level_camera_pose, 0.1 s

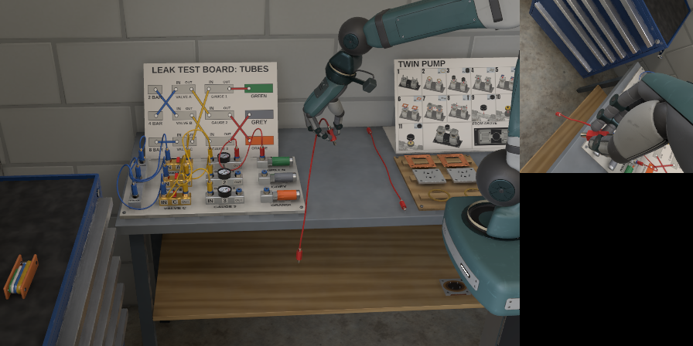R 161 650 1255, 33 92 23, -94 35 -4, 5, tips 15 36 124, 24 54 125, 6 57 126. Base. Camera 1797, 0 52 86, 100 0 0
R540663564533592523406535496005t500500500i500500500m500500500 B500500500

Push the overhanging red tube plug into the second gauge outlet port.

R541662564533592523406534496000t498512496i499496499m500490495 B499500500
